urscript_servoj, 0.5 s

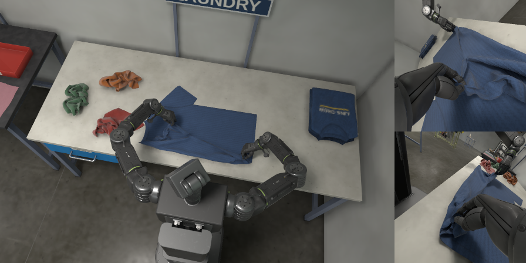R joints 79 53 -110 81 132 -61 -78, 453 -244 841, -25 -1 -97, 0 100 -1, 0, tips 17 42 102, 19 52 107, 4 44 105, -10 40 102, -24 42 92. L joints 72 44 -88 65 120 -62 -84, 574 234 874, 7 1 -100, 0 100 1, 0, tips 14 -45 99, 20 -53 106, 2 -47 104, -10 -43 102, -24 -45 92. Torso joints 743. Base. Camera -251 -48 2467, 45 6 -89, 18 -98 2
servoj([1.3778, 0.9273, -1.9121, 1.4106, 2.3041, -1.0633, -1.3604]) # right
rq_move(255) # right
set_thumb([0.017, 0.042, 0.102]) # right
set_index([0.019, 0.052, 0.107]) # right
set_middle([0.004, 0.044, 0.105]) # right
set_ring([-0.010, 0.040, 0.102]) # right
set_little([-0.024, 0.042, 0.092]) # right
servoj([1.2594, 0.7736, -1.5306, 1.1301, 2.0886, -1.0887, -1.4689]) # left
rq_move(255) # left
set_thumb([0.014, -0.045, 0.099]) # left
set_index([0.020, -0.053, 0.106]) # left
set_middle([0.002, -0.047, 0.104]) # left
set_ring([-0.010, -0.043, 0.102]) # left
set_little([-0.024, -0.045, 0.092]) # left
set_torso([0.743])
set_base([0.000, 0.000, 0.0000])

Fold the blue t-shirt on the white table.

servoj([1.4505, 1.0314, -1.9520, 1.6499, 2.2131, -0.9238, -1.2725]) # right
set_thumb([0.018, 0.069, 0.083]) # right
set_index([0.016, 0.025, 0.094]) # right
set_middle([0.004, 0.035, 0.099]) # right
set_ring([-0.010, 0.041, 0.102]) # right
servoj([1.3446, 0.9407, -1.5328, 1.4477, 2.0617, -1.1385, -1.2405]) # left
set_thumb([0.018, -0.066, 0.085]) # left
set_index([0.016, -0.028, 0.095]) # left
set_middle([0.004, -0.040, 0.100]) # left
set_base([0.000, 0.000, 0.0002])
